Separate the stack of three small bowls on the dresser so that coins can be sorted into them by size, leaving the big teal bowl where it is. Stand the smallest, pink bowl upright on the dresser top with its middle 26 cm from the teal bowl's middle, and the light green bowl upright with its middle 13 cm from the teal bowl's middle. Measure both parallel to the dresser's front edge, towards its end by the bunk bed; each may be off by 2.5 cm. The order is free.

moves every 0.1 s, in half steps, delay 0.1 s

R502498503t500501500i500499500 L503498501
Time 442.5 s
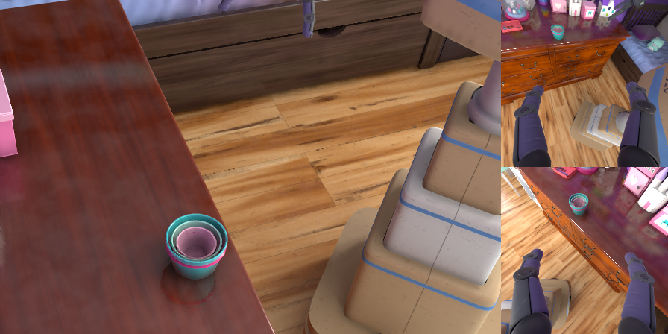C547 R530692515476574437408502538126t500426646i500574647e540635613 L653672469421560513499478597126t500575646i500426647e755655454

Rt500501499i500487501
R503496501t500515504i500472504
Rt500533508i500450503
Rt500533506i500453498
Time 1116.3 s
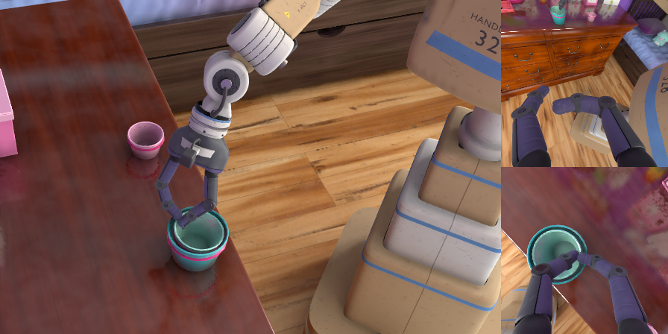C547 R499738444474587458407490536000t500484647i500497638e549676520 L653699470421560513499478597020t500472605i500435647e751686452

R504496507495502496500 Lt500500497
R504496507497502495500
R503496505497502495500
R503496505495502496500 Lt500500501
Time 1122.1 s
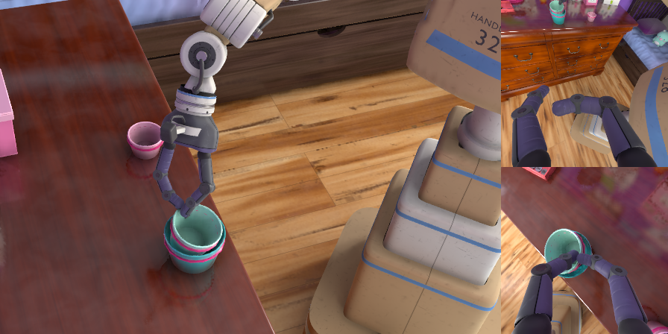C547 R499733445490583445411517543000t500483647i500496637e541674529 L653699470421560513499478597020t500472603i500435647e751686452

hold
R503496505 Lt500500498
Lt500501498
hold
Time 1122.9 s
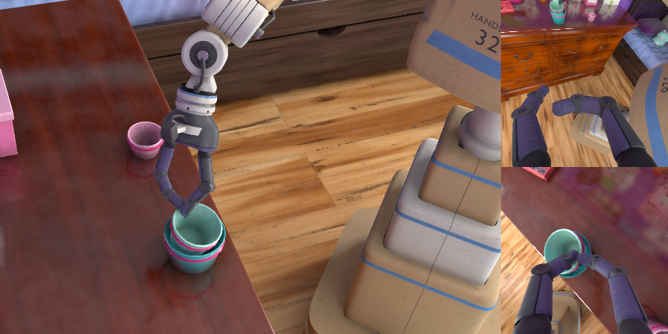C547 R499732445487584447411514543000t500483647i500496637e542673528 L653699470421560513499478597020t500472603i500435647e751686452

R508494502506500506500
R508494502504500507500
R507494503504500507500
R507492503503500505500 Lt500500498
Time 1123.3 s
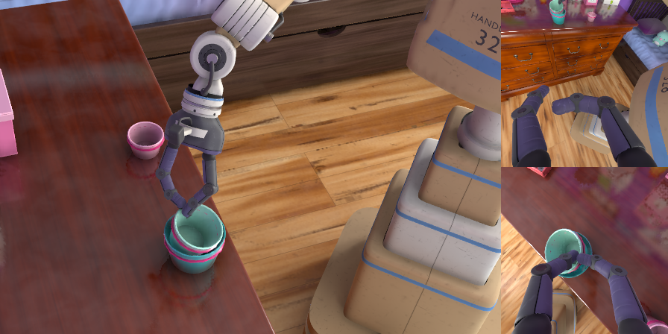C547 R500732444483585450410508543000t500483647i500496637e545672526 L653699470421560513499478597020t500471605i500435647e751686452

R507492503503500505500 Lt500501498
R507494503506500506500
R507494503505500504500
R507494503503500505500
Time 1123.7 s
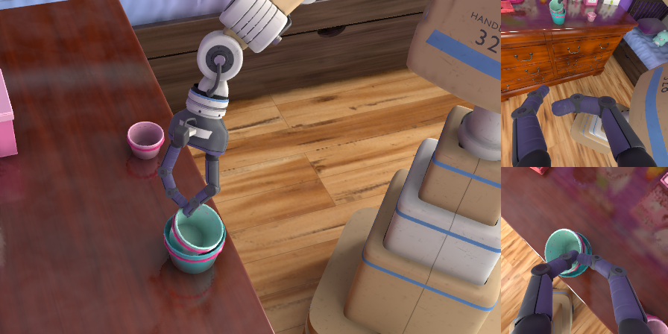C547 R500731444480586453410503543000t500483647i500496637e547672523 L653699470421560513499478597021t500472603i500435647e751686452

R507494503503500505500 Lt500499501
R507494503503500505500 Lt500499502
hold
hold
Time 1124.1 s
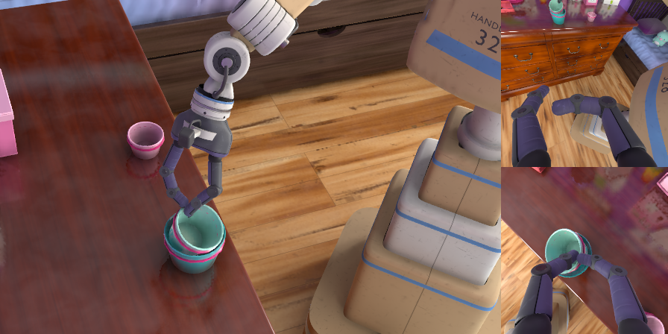C547 R501730444478586455410499543000t500483647i500496637e549671522 L653699470421560513499478597020t500471605i500435647e751686452

hold
Lt500500498
Lt500501498
R503494505502500503500
R505492504503500505500
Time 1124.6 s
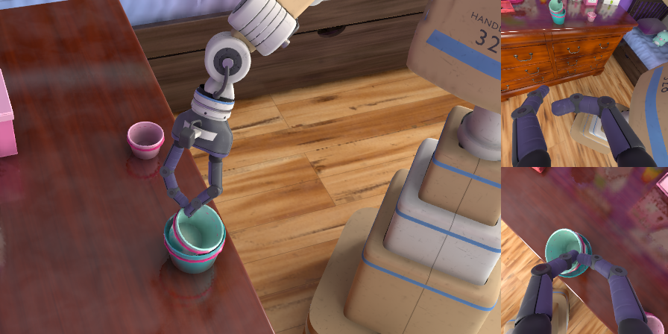C547 R501730444477586455410498543000t500483647i500496637e549671522 L653699470421560513499478597020t500472603i500435647e751686452

R508490505503500505500 Lt500500501
R506490506503500505500
R505490504503500505500 Lt500499502
R505492504502502503500
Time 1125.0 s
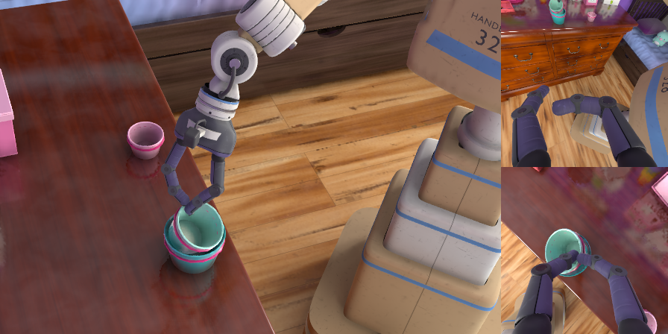C547 R501728444473586457410493543000t500483647i500496637e551670520 L653699470421560513499478597020t500472604i500435647e751686452

R506492506504502502500
R506492506504500502500
R506492506502500503500 Lt500501498
R504492507 Lt500501497
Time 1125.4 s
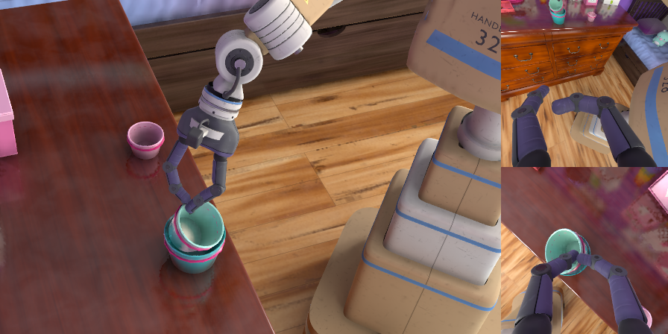C547 R502727443471587460410491543000t500483647i500496637e554670518 L653699469421560513499478597020t500471604i500435647e751686452

R503490510501500502500
R505488509501500502500
R504488507501500502500
R504488507 Lt500500501
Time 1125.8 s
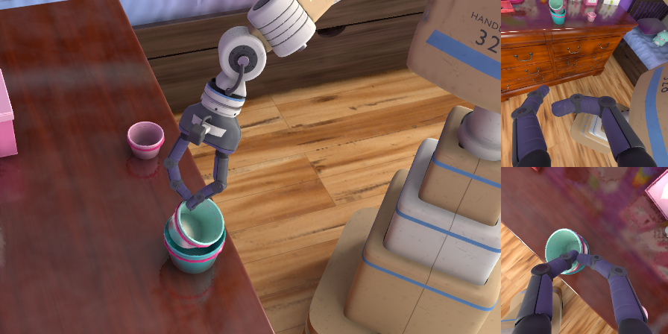C547 R501725444470587460410489543000t500483647i500496637e555669518 L653699470421560513499478597021t500472602i500435647e751686452

R505488509 Lt500500502
R505488509
Lt500499502
hold
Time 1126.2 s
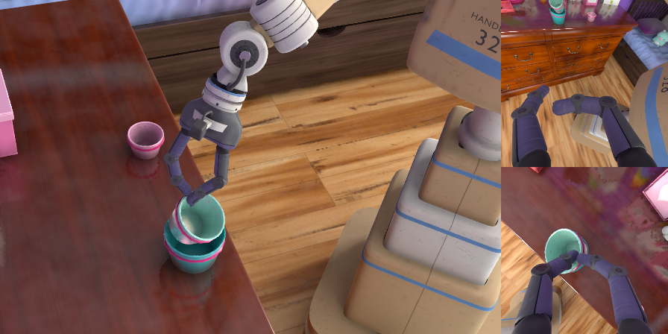C547 R502723444470587460410489543000t500483647i500496637e555668518 L653699470421560513499478597020t500472604i500435647e751686452

hold
Lt500500498
Lt500501498
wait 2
R504498507
Lt500500501
